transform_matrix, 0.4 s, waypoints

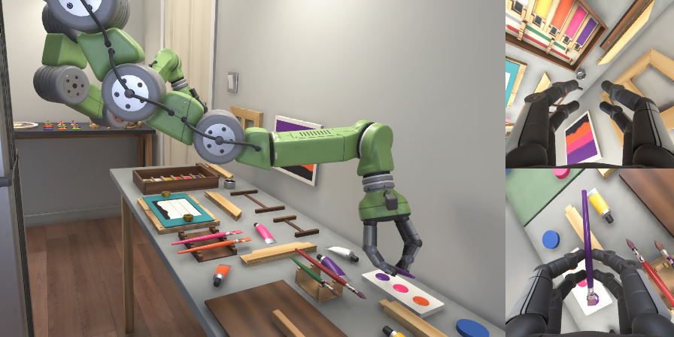R 569 -525 84, -3 -45 -89, -82 52 -24, 5, tips 18 -12 146, 18 9 146, -18 10 146, -18 -12 146. L 507 353 229, 44 -16 -88, 76 60 27, 33, tips 19 24 146, 18 -25 146, -18 -24 147, -18 24 146. Base. Camera 4 -924 419, 49 84 -25, 87 -49 7
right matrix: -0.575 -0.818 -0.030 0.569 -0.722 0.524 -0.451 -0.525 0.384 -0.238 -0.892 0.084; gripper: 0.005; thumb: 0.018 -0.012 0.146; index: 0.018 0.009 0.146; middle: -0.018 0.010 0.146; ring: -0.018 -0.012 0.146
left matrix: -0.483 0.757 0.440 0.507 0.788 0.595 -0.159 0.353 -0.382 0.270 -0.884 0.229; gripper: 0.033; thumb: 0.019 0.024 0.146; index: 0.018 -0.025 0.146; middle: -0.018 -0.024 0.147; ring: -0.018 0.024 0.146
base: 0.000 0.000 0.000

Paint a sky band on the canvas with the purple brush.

right matrix: -0.576 -0.816 -0.046 0.571 -0.667 0.502 -0.550 -0.520 0.472 -0.286 -0.834 0.059; gripper: 0.000; thumb: 0.018 0.002 0.138; index: 0.018 -0.012 0.135; middle: -0.018 -0.011 0.134; ring: -0.018 0.011 0.135
left matrix: -0.483 0.757 0.440 0.506 0.787 0.595 -0.160 0.354 -0.383 0.269 -0.884 0.229; gripper: 0.034; thumb: 0.018 0.025 0.146; index: 0.018 -0.025 0.147; ring: -0.018 0.025 0.146
